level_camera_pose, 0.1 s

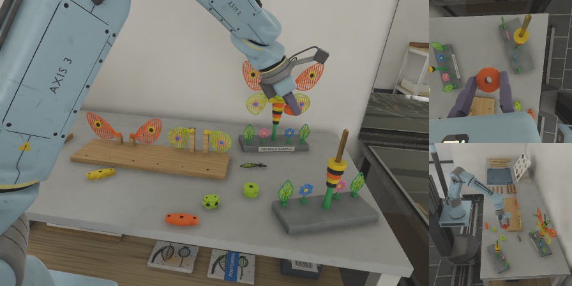R 191 207 596, 56 83 4, 7 1 -100, 41. Base. Camera 464, 2 45 89, 100 -4 0
R548552399556583504507501400041 B500500500

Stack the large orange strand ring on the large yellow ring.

R560549390556583498496501400039
